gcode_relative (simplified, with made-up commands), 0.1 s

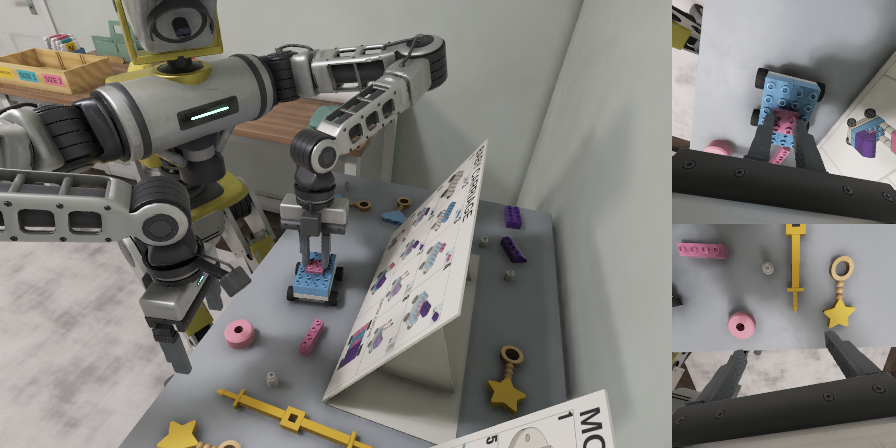R 358 -210 112, 0 0 -100, 57 -82 0, 98. L 335 35 74, 7 -10 -99, 82 58 0, 25. Base. Camera 744 -332 574, -55 57 -61, 72 70 0

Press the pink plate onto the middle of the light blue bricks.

T2 G91 G1 X0.0 Y0.0 Z0.0 A0.0 B0.0 C0.0 S0.0
